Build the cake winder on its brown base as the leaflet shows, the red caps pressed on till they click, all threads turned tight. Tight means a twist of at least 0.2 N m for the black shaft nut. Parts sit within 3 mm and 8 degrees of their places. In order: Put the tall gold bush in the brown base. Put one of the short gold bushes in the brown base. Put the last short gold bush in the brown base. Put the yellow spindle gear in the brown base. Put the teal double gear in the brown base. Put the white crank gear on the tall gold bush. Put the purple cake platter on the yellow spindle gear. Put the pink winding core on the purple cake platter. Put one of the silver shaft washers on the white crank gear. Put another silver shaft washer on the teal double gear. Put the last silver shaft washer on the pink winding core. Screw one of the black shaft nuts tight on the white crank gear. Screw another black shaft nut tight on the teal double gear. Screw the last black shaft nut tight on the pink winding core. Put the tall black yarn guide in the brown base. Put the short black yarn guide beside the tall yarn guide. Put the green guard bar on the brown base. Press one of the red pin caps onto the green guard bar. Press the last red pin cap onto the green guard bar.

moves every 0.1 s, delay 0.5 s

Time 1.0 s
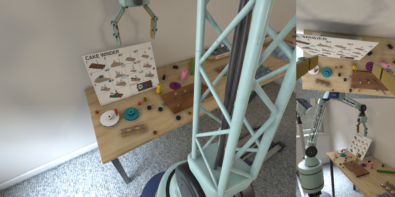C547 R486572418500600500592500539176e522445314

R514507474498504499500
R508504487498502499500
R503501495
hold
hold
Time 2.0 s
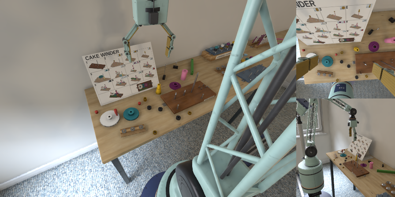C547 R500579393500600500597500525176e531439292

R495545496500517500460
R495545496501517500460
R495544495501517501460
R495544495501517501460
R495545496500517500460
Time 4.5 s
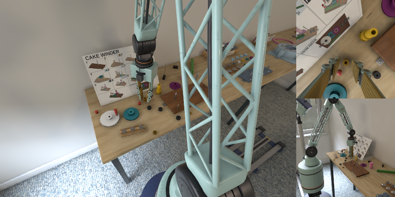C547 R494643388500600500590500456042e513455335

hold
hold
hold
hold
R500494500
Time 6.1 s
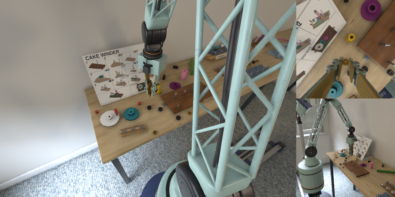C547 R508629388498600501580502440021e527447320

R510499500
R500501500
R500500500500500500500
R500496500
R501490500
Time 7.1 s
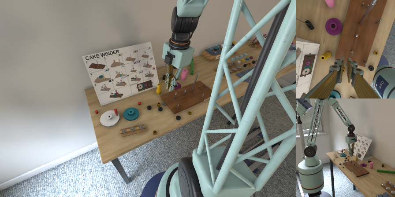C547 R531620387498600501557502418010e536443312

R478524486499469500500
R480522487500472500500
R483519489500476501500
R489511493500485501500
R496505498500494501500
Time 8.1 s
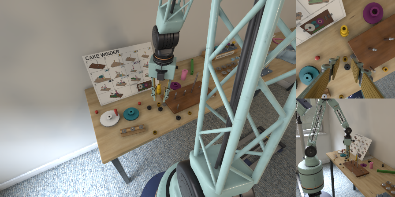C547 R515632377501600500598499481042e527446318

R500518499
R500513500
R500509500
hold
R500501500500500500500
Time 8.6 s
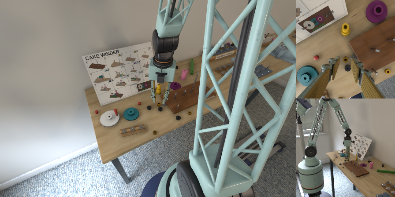C547 R515636377500600500598500482042e527447322

hold
R500500500500500500468
hold
hold
hold
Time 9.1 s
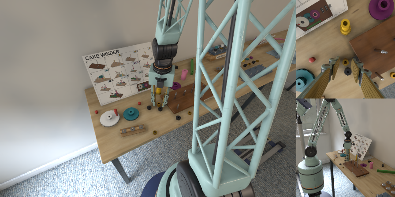C547 R515643377500600500598500481042e525451330

hold
hold
hold
hold
hold
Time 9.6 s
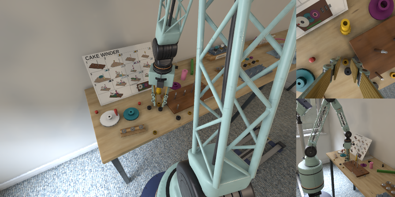C547 R515643377500600500598500481022e525451330

hold
R500494500
R501487501500501500500
R506476502500506500500
R512469504499512500500
R520465507499520500500
R526466511500526500500
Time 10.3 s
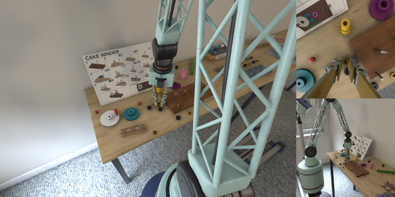C547 R515643377500600500598500481020e525450330

R529471511499529499500
R529477511499529499500
R529486511500530498500
R530491510500529498500
R526499510500525498500
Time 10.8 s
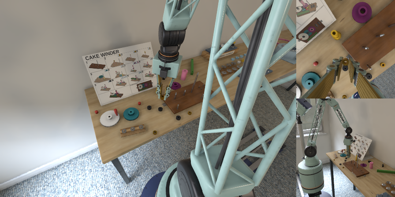C547 R523626380499600500589501455020e533444313

R520505508500520498500
R511506504500512498500
hold
hold
hold
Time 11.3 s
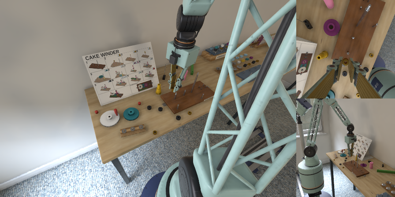C547 R537618385498600500558501418020e538443309

R500506500
R500511500
R500513501
R500510500
R500510500
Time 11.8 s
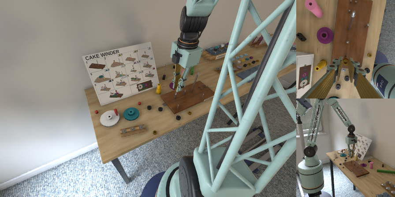C547 R541620387500600500545500411020e540443312

R500509500
R500510500
R500509500
R500506500
hold
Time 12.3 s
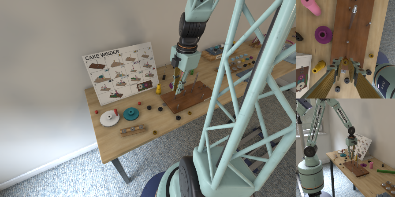C547 R541625386500600499545500411020e540445317

hold
hold
R500509500
R500518500
R500520500
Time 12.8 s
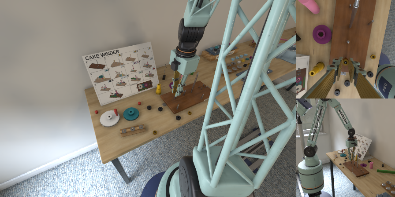C547 R541629387500600500545500411020e540446321

R500514500
R500510500
R500508500500500500512
hold
hold
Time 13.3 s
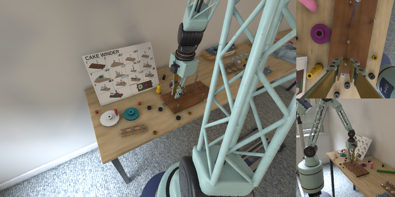C547 R541634386500600499545499411020e540448325

hold
hold
hold
R500494500
R500486500
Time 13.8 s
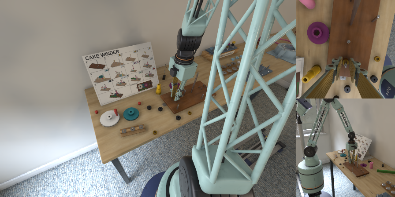C547 R541638387500600499545500411032e540450331

R500474500
R500467500
R500467500
R500473500
R500486500
hold
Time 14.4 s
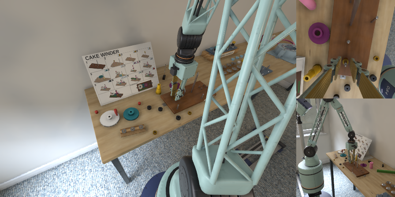C547 R541636387500600500545500411032e540449328

R500501501
hold
hold
B500504500
B500511500
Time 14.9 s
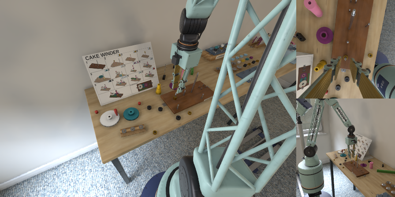C547 R541621387500600500545500411032e540444314

B500520500
B500529501
B500536501
B500543501
B500548500
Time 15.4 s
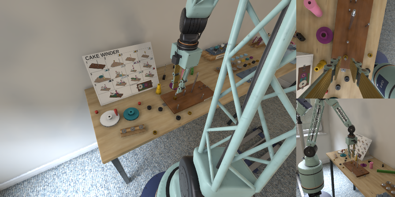C547 R541621387500600499545500411032e540444314

B500554501
B500558501
B500562501
B500565501
B501567501
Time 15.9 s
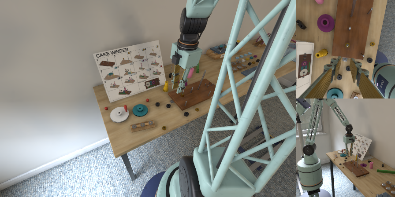C547 R541621387500600499545500411032e540444314

R500500500 B501567501
B500565501
B500564501
B501562501
B501559501
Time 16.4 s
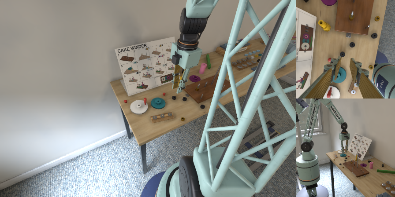C547 R541621387500600499545500411032e537444312

B500554501
B500549501
B501542501
B501536500
B500528500
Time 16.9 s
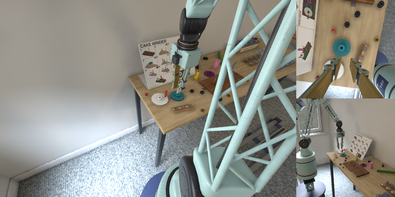C547 R541621387500600500545500411032e540444314

B500520500
B500512501
hold
hold
hold
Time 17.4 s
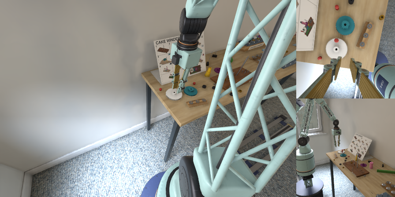C547 R541621387500600500545500411032e540444313

hold
hold
R515502498
R531505497500500500510
R544507496
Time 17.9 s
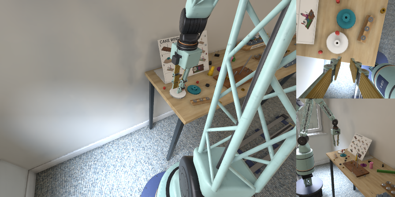C547 R541621387500600500545500411032e540444313

R549508495
R553508494
R552508495500501498500
R552508495
R553508495
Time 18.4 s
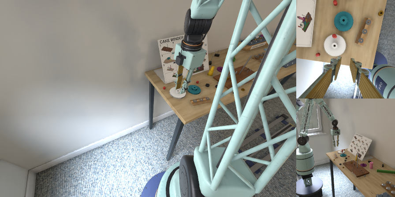C547 R548622386499600500545500411032e543444314

R553508495
R553508494
R552508494
R551508495
R543507495
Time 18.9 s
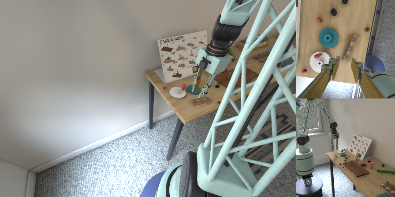C547 R575627383497600500544501410042e556446317

R533505496
R518502498
R506501499500500497500
hold
hold
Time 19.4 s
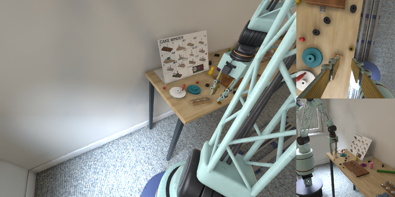C547 R603631380497600500544501410042e571450321

R499511504
R499521506
R500525506
R500519503
R500515502
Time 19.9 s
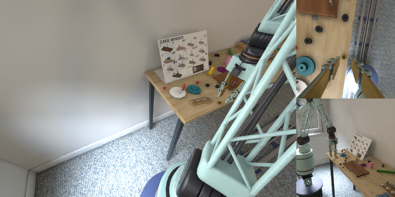C547 R612632379499600500544501410042e576451322

R500510501
R500505500
hold
hold
R500499500500500500468
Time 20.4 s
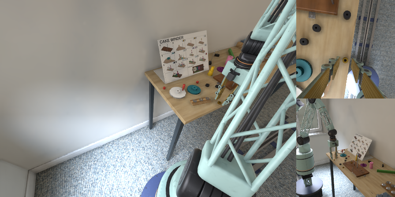C547 R612642381500600500544500410042e580456331

hold
hold
hold
hold
hold
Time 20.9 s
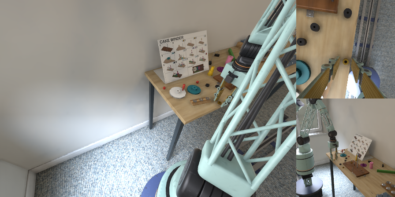C547 R612644381500600500544500410042e581457332

hold
hold
R500494500
R502488502
R509482511
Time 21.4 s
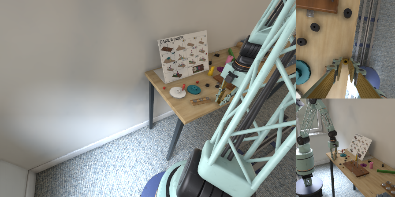C547 R612644381500600500544500410020e581457332

R517480522
R524478531
R529477538
R532478541
R533480542501500499500
R533482542
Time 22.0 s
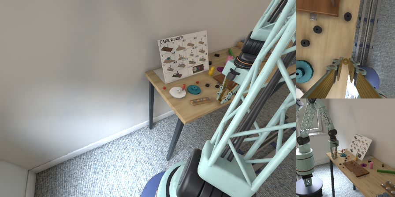C547 R614639383500600501544500410020e580455329

R533484543
R533486543
R533488543
R534491543
R535495544
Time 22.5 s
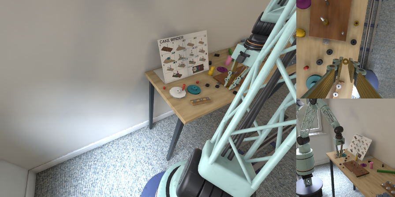C547 R629627403499600499544499410020e584459334

R535503544
R532509542
R526516534
R518519524
R509513512
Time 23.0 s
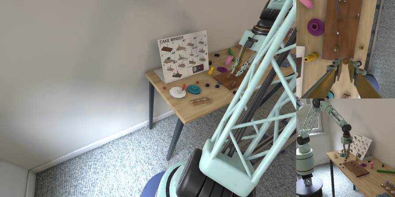C547 R647619425499600498544499410020e593469346

R503505504
hold
hold
hold
hold
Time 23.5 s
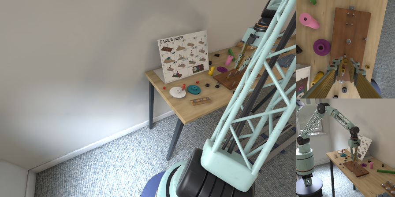C547 R662624444499600498544499410020e604484360

R500505499
R500508499
R500510500
R500508500
R500508500
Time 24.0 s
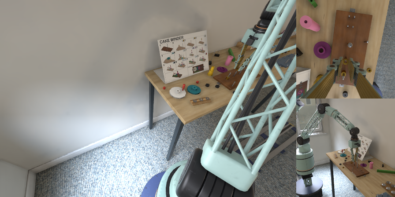C547 R663625445500600500544500410020e604484360

R500508500
R500508500
R500508500
hold
hold
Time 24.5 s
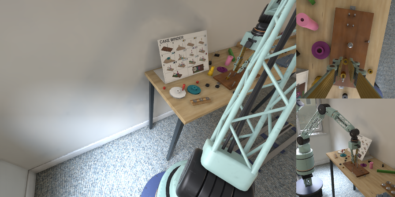C547 R663630445500600500544500410020e605485361

hold
hold
R500510500
R500519500
R500519500
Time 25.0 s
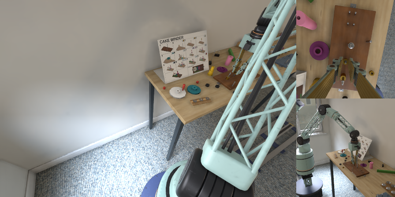C547 R663633445500600500544500410020e606487362

R500510500500500500512
R500503500
hold
hold
hold
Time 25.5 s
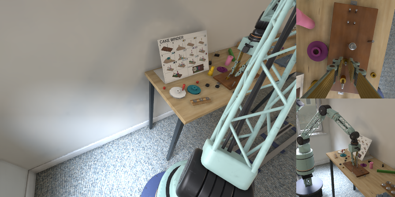C547 R663638445500600500544500410020e606488363

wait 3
R500494500
R500487500
R500476498
R500470495
R501469485
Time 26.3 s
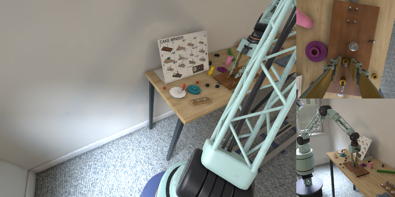C547 R663640445500600500544500410032e607490364

R502476474
R503487461
R504497453
R504508451
R503516453
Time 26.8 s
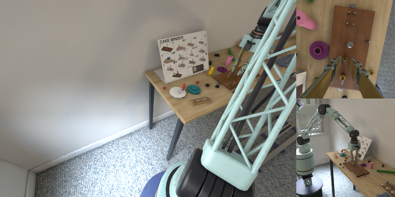C547 R663629444500600500544500410032e604483359

R503520463
R502518475
R501511488
hold
hold
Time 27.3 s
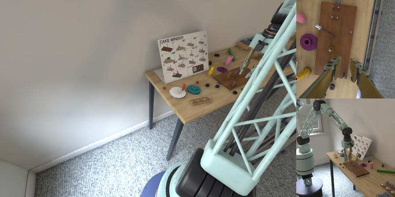C547 R664625424500600501544501410032e604474347

R500500500
R500502500
R500511500
R500520500
R500524500
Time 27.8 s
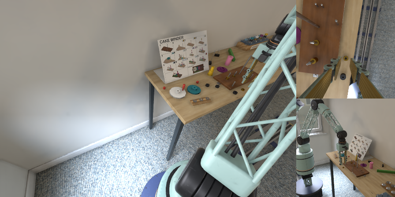C547 R665632412500600501544501410032e606472342

R500521500
R500515499
R500510499
R500504500
hold
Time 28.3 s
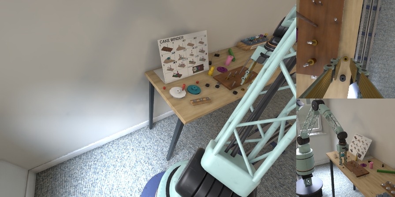C547 R665637411500600500544500410032e607475344

hold
R500500500500500500478
hold
hold
hold
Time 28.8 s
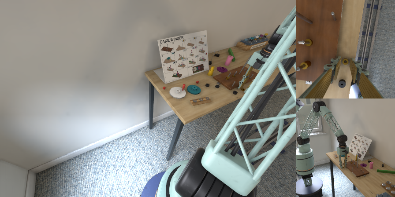C547 R665644411500600500544500410032e610478347

hold
hold
hold
hold
R500494500
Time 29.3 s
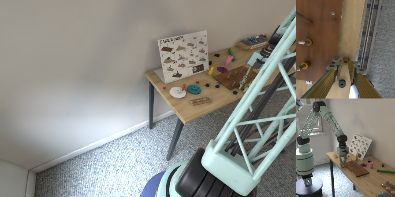C547 R665644411500600500544500410021e610478347

R500487501
R502473507
R504464514
R505456519
R506454522
R507454524
R507455527
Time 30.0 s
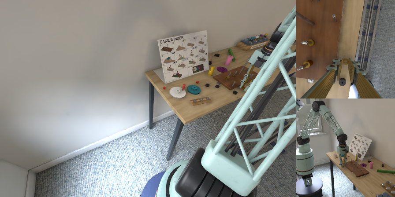C547 R665638413500600500544500410020e608475345

R508457529
R509458530
R510462534
R510467537
R510479538
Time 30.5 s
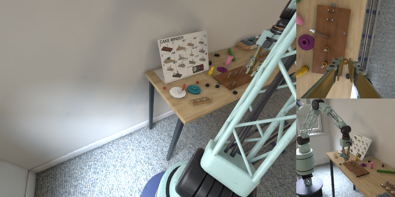C547 R668616423500600500544500410020e604473344

R510492536
R509505530
R507513522
R504511513
hold
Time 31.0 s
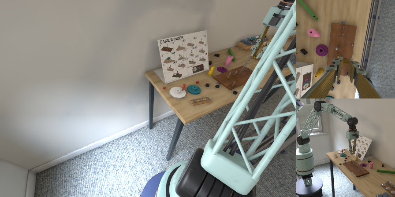C547 R673595440500600499544499410020e604477350

hold
hold
R500506500
R500511500
R500513500
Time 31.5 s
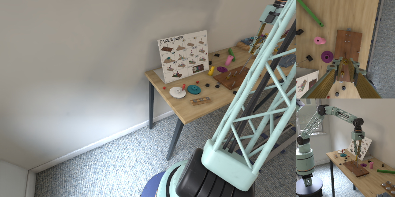C547 R677598452499600499544499410020e609487360

R500511500
R500510500
R500510500
hold
R500501500
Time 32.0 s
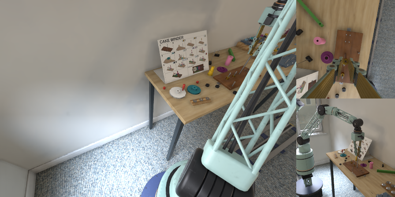C547 R677600452500600500544500410020e609487360

hold
hold
R500514500
R500528500
R500540500
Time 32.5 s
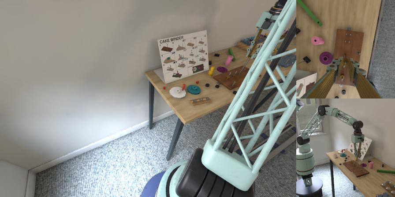C547 R677605452500600500544500410020e610488361

R500541500
R500543500
R500542500
R500538500
R500533500
